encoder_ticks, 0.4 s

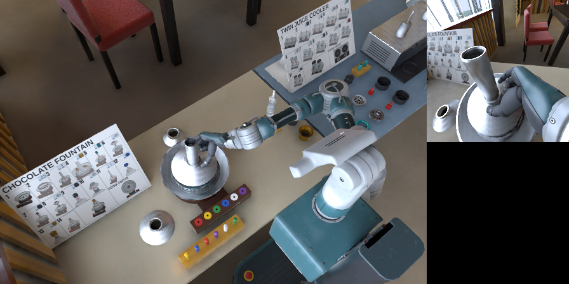R joints 74 38 -90 121 31 -50 116, 492 102 169, 0 70 -71, 100 1 0, 44, tips 15 6 124, 14 87 125, 7 43 74, -10 41 65, -21 39 59. Torso joints 607. Base. Camera -21 362 1222, 43 -28 -86, -59 -81 -3
2894,2484,1028,3429,2398,1482,3367,44,15,6,124,14,87,125,7,43,74,-10,41,65,-21,39,59,607,0,0,2048

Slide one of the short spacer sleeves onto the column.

2950,2621,1028,3483,2497,1536,3305,45,15,6,124,15,88,125,7,43,74,-10,41,66,-22,40,58,607,0,0,2048
